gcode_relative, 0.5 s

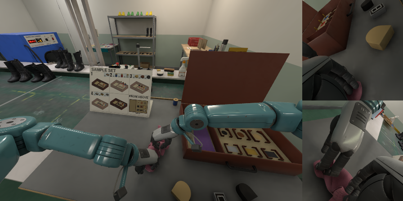R 400 -43 45, 0 0 -100, 14 99 0, 1, tips 15 41 123, 21 58 124, 4 57 125. L 320 17 22, -3 6 -100, -44 90 7, 31, tips 15 -24 124, 21 -70 125, 4 -70 125. Base. Head 0 37. Camera 161 0 490, 80 0 -60, 0 -100 0

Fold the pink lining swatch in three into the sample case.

T1 G91 G1 X0.0 Y0.0 Z0.0 A0.0 B0.0 C0.0 S0.0
T2 G91 G1 X-0.1 Y-0.1 Z-3.6 A0.0 B0.0 C0.0 S31.0
